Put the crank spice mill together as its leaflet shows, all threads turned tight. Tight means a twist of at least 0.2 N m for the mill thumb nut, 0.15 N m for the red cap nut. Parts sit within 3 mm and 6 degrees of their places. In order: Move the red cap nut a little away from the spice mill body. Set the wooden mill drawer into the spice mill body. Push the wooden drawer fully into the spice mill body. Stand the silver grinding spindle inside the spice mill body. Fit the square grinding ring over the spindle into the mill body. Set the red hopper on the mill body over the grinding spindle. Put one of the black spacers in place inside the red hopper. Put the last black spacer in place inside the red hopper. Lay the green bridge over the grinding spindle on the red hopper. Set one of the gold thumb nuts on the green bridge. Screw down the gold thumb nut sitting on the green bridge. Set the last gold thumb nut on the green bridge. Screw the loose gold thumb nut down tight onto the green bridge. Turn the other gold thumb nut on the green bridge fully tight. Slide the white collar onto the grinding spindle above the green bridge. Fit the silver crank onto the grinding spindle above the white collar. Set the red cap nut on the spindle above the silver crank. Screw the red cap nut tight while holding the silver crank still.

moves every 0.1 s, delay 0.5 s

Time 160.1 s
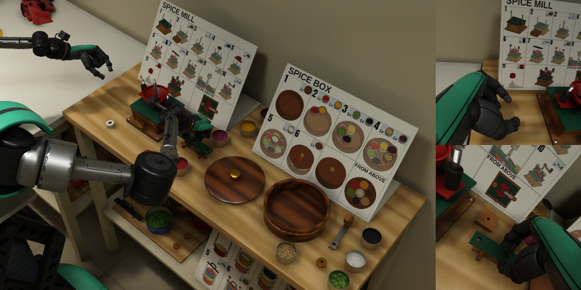C546 R485795536496600503565500576020t515529624i523564625m507564625r490541558l479540553e467721434 L411774594560573468452500412015t515474624i515431625m507457574r490459566l479461559e292719560

R498453502e508481495
R497445503e507480495
R497444503e507479497
R494445507500499500500
R488449512
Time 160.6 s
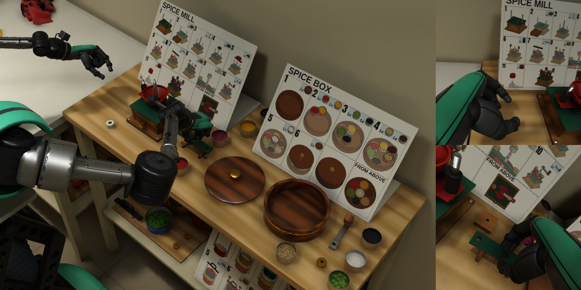C546 R485792536496600503565500576020t515529624i523564625m507564625r490542556l478541551e468719434 L411774594560573468452500412015t515474624i515431625m507457574r490459566l479461559e292720560

R479457522
R471470531
R466485537
R463496540e488499542
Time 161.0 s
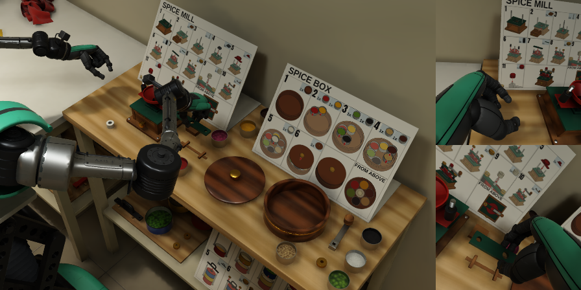C546 R484773537496600504565500576020t516529624i523564625m507564625r490542556l478541551e471712432 L411774594560573468452500412015t515474624i515431625m507457574r490459566l479461559e292719560

R462503540e484501544
R463505540e481502543
R466505536e479504540
R471503530e481502532
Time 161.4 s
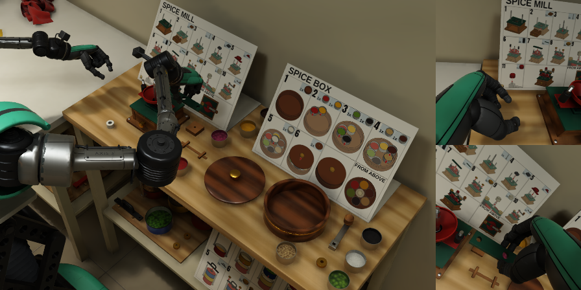C546 R477756545496600504565500576020t515529624i523564625m507564625r490542556l478541551e471707439 L411774594560573468452500412015t515474624i515431625m507457574r490459566l479461559e292720560

R480502520e486501522
R490500510
R498500502
hold
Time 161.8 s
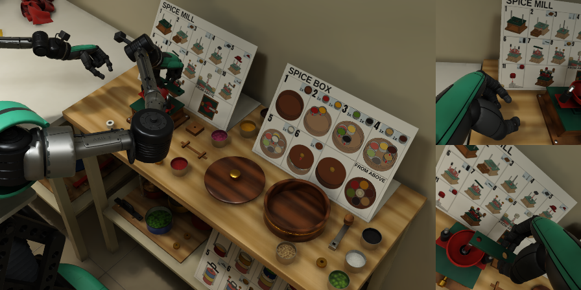C546 R462756561496600503565500576020t516529624i523564625m507564625r490542556l478541551e465708456 L411774594560573468452500412015t515474624i515431625m507457574r490459566l479461559e292720560

hold
hold
hold
R500502500500502498500
